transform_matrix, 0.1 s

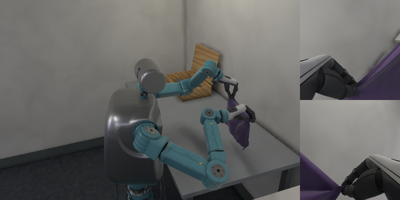R 588 -100 317, 77 0 -64, 64 0 77, 0, tips 14 42 124, 21 50 125, 2 46 125. L 589 159 317, 14 -1 -99, -99 4 -14, 0, tips 15 -40 126, 21 -51 126, 2 -49 125. Base. Camera 89 -1090 963, 2 90 -44, 99 -6 -8
right matrix: -0.002 0.644 0.765 0.588 1.000 -0.001 0.003 -0.100 0.003 0.765 -0.644 0.317; gripper: 0.000; thumb: 0.014 0.042 0.124; index: 0.021 0.050 0.125; middle: 0.002 0.046 0.125
left matrix: -0.037 -0.989 0.144 0.589 -0.999 0.036 -0.009 0.159 0.004 -0.144 -0.990 0.317; gripper: 0.000; thumb: 0.015 -0.040 0.126; index: 0.021 -0.051 0.126; middle: 0.002 -0.049 0.125
base: 0.000 0.000 0.000

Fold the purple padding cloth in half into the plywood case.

right matrix: -0.002 0.655 0.756 0.586 1.000 0.007 -0.003 -0.107 -0.007 0.756 -0.655 0.317; thumb: 0.019 0.070 0.110; index: 0.020 0.033 0.117; middle: 0.005 0.037 0.120
left matrix: -0.037 -0.988 0.151 0.586 -0.999 0.037 -0.004 0.151 -0.001 -0.151 -0.988 0.317; thumb: 0.019 -0.073 0.111; index: 0.019 -0.030 0.116; middle: 0.005 -0.039 0.120
